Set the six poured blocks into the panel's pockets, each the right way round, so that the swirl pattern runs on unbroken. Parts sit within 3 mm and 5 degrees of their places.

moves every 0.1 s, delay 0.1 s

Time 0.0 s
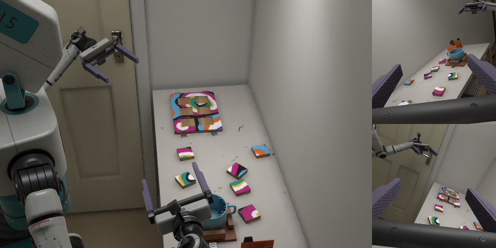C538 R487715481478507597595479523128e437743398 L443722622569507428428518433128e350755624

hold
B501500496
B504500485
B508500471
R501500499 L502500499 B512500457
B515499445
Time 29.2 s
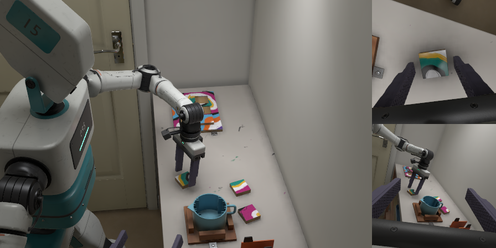C538 R478715430529507595594479473128e393743383 L498788550491599495449500586076e464729617

L500505500
hold
hold
L500500500500500500460
L500500500500500500460
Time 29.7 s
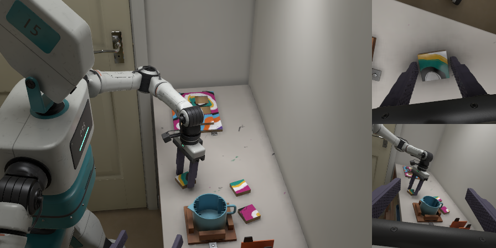C538 R478715430529507595594479473128e393743383 L497791550491599495449500586064e464730617

L500500500500500500490
L500500500500500500490
L500499500500499500490
L501493504500495500500
L502487510500490500500
L502485515500485500500
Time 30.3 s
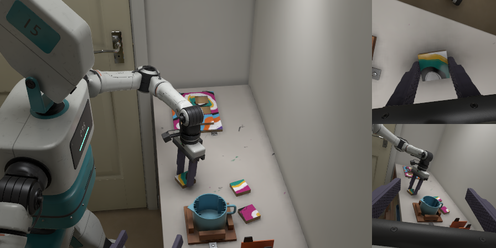C538 R478715430529507595594479473128e393743383 L498790551491599495446500584053e464729618

L502485517500482500500
L503486518500481500500
L503488519500481500500
L503490519500481500500
L503491518500481500500
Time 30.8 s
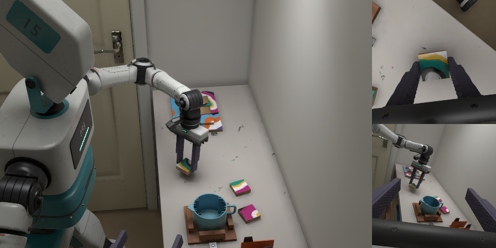C538 R478715430529507595594479473128e393743383 L499782560494599492422500562053e459725625

L503492518500481500500
L503493519500481500500
L503493519500481500500
L503493518500481500500
L502494518500481500500
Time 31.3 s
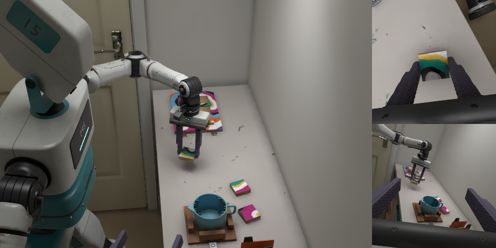C538 R478715430529507595594479473128e393743383 L501777570497599490405500530053e452722631

L503495519500481500500
L503496519501481500500
L503496519501481500500
L503496519500481500500
L503496519500481500500
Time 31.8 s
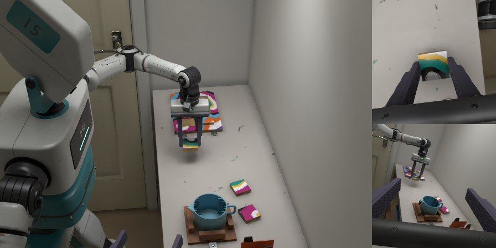C538 R478715430529507595594479473128e393743383 L503775580501599490400500494053e446718636

L503497518500481500500
L503497519500481500500
L503497519500481500500
L503497519500481500500
L503498519500481500500
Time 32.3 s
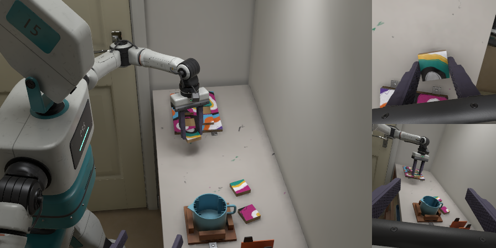C538 R478715430529507595594479473128e393743383 L504773590504599490409500459053e440715639

L502498519500481500500
L502498519501481500500
L503498519501481500500
L504498519500481500500
L503498518500481500500
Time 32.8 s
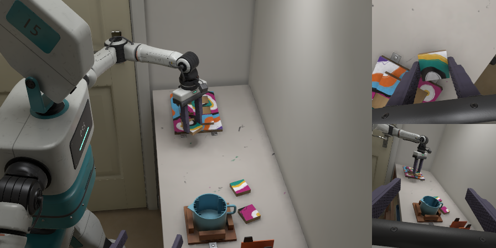C538 R478715430529507595594479473128e393743383 L506772601507599493430500429053e436713642

L503499518500481499500
L503500519500481499500
L502500519500481500500
L502499519501481500500
L503499519501481500500
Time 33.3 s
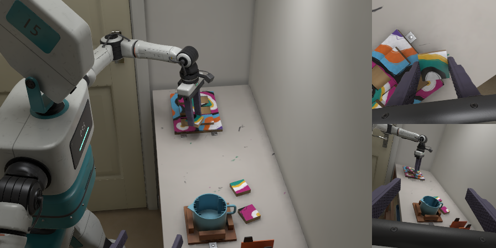C538 R478715430529507595594479473128e393743383 L508771611510599495460500409053e432711643

L503500519500481500500
L503500519500481500500
L503500519500481500500
L503500519500481500500
L502501519500481500500
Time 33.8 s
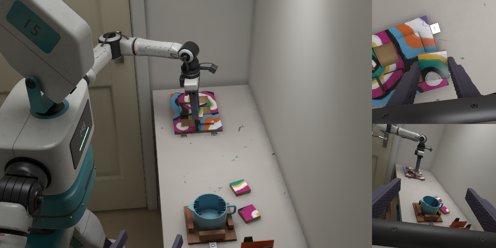C538 R478715430529507595594479473128e393743383 L509771621510599499495500400053e431710644

L502501519501481500500
L503501519501481500500
L503501519500481500500
L503501519500481500500
L502502519501481500500
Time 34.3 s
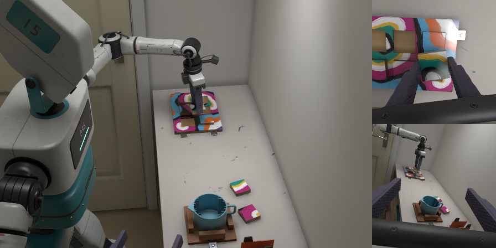C538 R478715430529507595594479473128e393743383 L511772632510599503531500405053e431710644

L503502519501481499500
L503502519500481499500
L502503518500481500500
L502503518500481500500
L503503519501481500500e507500498
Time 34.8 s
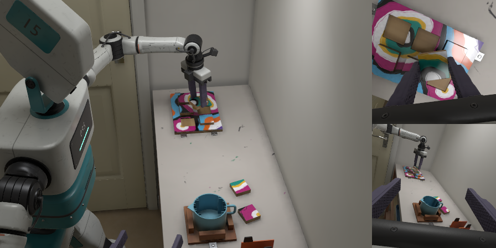C538 R478715430529507595594479473128e393743383 L512773642508599506563500422053e432711643

L503503519501481500500e506500498
L503504519500481500500e505500498
L502504519500481500500e507504497
L502504517500482500500e507504497
L501504511501489500500
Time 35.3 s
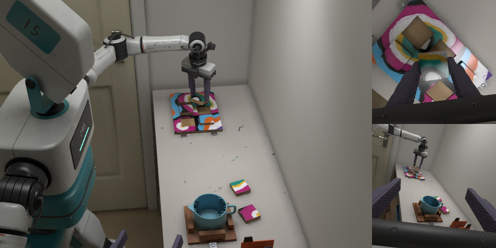C538 R478715430529507595594479473128e393743383 L514775652505599509587500450053e436712642

hold
hold
hold
L501502508500492500500
L502505516500484500500
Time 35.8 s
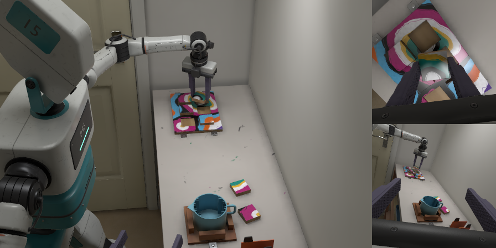C538 R478715430529507595594479473128e393743383 L514776655504599510591500459053e437712641

L503507519500481500500
L503508519500481500500
L502509519500481499500
L502511518501481499500
L502511515501485500500
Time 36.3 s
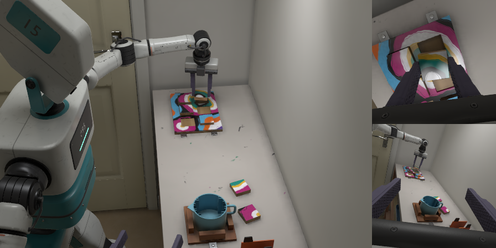C538 R478715430529507595594479473128e393743383 L515780665501600510600500491053e442715639

L502509511501489500500
L501504505500494500500
hold
L500500500
hold
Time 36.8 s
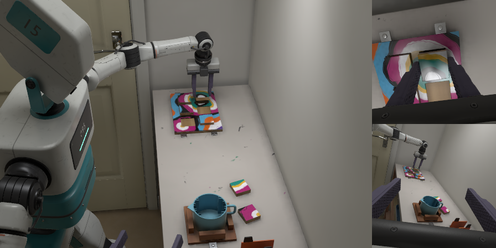C538 R478715430529507595594479473128e393743383 L516783669499599510600500509053e447716636

L500501500
L500505500
L500509500
L500509500
L501506500
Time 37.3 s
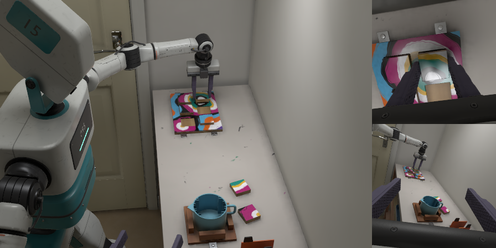C538 R478715430529507595594479473128e393743383 L516786669499599510600500509053e447717636

L500504500
L500504500500500500510
L500503500500500500509
hold
hold
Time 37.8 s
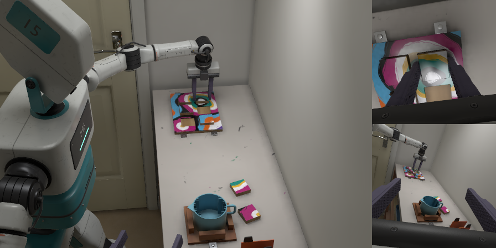C538 R478715430529507595594479473128e393743383 L516788669499599510600500509056e447718635

L500498500
L500490500
L501482498501501500514
L504482484502505500500
L508485468504509500500
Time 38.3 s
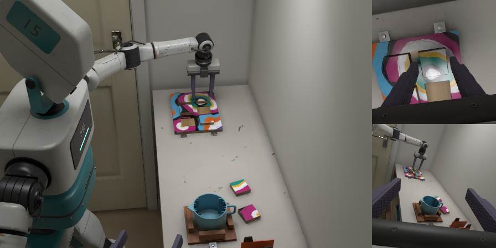C538 R478715430529507595594479473128e393743383 L517783668499599511600500507062e447716636

L510489456505512500500
L511492451505514500500
L512494449505515500500
L513496449505515500500
L513497448505515499500
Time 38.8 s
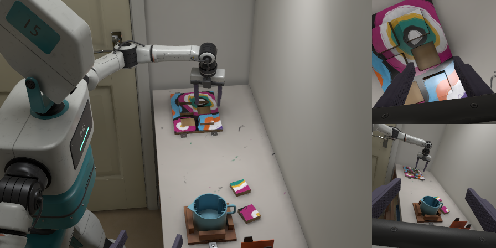C538 R478715430529507595594479473128e393743383 L522778643504598521598500482076e445716637

L513497448505515499500
L512497449505515498500
L513498448505515498500
L513499448505515498500
L513500448505515497500
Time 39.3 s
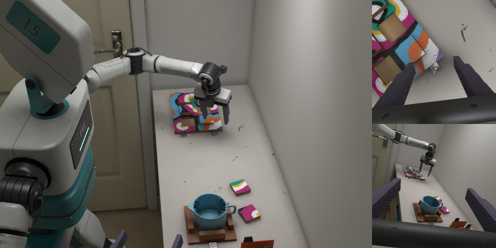C538 R478715430529507595594479473128e393743383 L529776615514595529589500455076e452720632

L513501448505515497500
L513501448505515497500
L514501447504515496500
L514502447504515496500e521503476
L513503447504515496500
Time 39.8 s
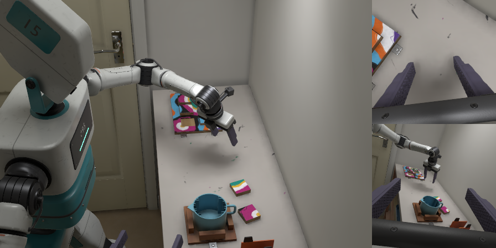C538 R478715430529507595594479473128e393743383 L536777586529590531573500432076e463724620

L513503447504516495500
L513504446504516495500
L513505446503515495500
L514508447502515495500
L513509449502515495500
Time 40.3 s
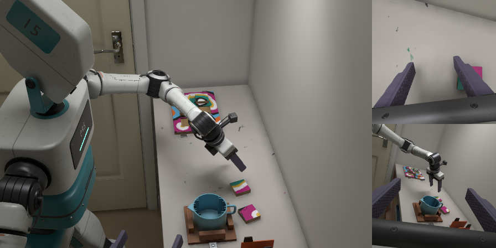C538 R478716430529507595594479473128e393743383 L543779557545585527551500414076e473727605

L510509458502512495500
L507508470501509496500
L504506486
L501502496
hold
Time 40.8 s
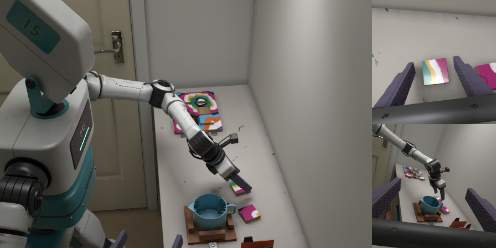C538 R478715430529507595594479473128e393743383 L547783541554581521536500407076e477730594

L499500500500500500500
L500501500
L499506500
L499511501
L499512501
L500510501500500500488
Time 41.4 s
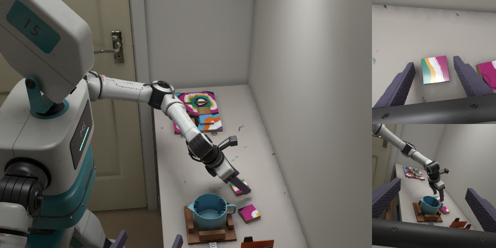C538 R478715430529507595594479473128e393743383 L546786541554581521536500407076e477731594

L500507500
L500505500
hold
hold
L500500500500500500460
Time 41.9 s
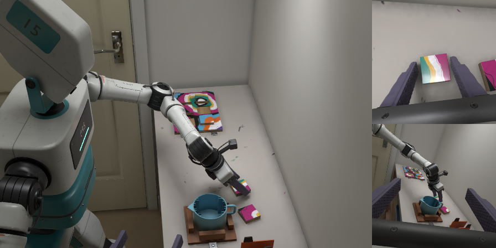C538 R478715430529507595594479473128e393743383 L546789541554581521536500407064e476732594

L500500500500500500460
L500500500500500500490
L500500500500500500490
L500498501500500500490
L498491509500501500500
L495482520500502500500
L492478534499503500500
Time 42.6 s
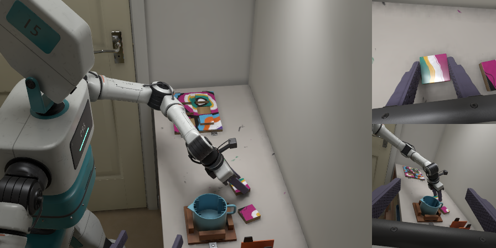C538 R478716430529507595594479473128e393743383 L546788542554581521536500407053e476732596

L489479543500503500500
L488482548500503500500
L488485550500503501500
L487489551500503501500
L487492551500504500500e463482541
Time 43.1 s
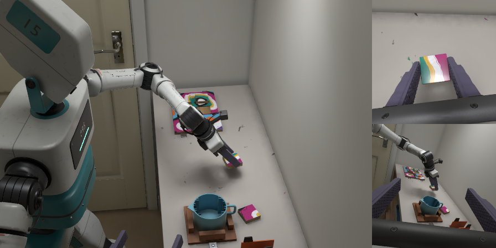C538 R478715430529507595594479473128e393743383 L540777565556581517530500405053e465725618

L487494551500504500500e461481537
L487495552500503500500e459482532
L487497552500503501500e457483528
L487498552501504500500e455480525
L487499551501504500500
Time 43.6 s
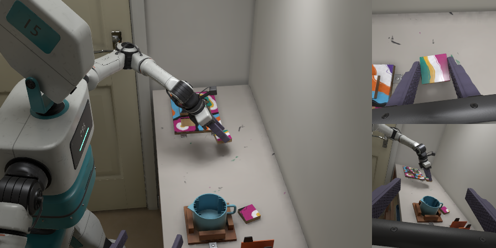C538 R478715430529507595594479473128e393743383 L534774594557581513523500403053e443715638

L487500551500504500500
L487502552500503500500
L486503552500503500500
L486505552500504500500
L487507552500504500500
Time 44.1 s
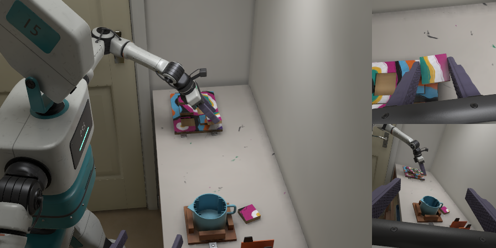C538 R478715430529507595594479473128e393743383 L527774622558581509516500401053e421705646

L487511551500503500500
L488513548501503500500
L490513538501503500500
L493512526
L497508514
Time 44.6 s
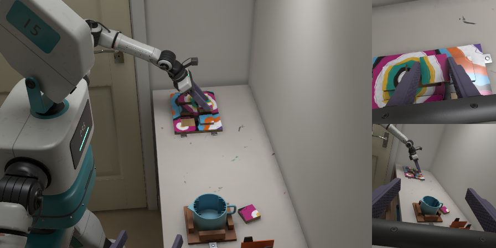C538 R478715430529507595594479473128e393743383 L520780647558581506510500400053e411698647

hold
hold
hold
L500500499500501500500
hold
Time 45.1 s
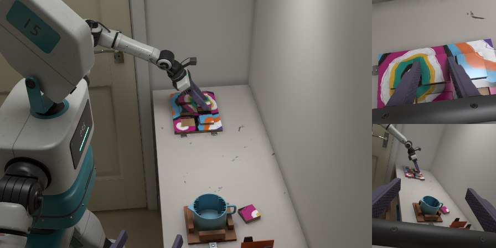C538 R478715430529507595594479473128e393743383 L520782651558581506509500400053e411698647

L500505500
L499509500
L500509499
L500506500
L500505500500500501500
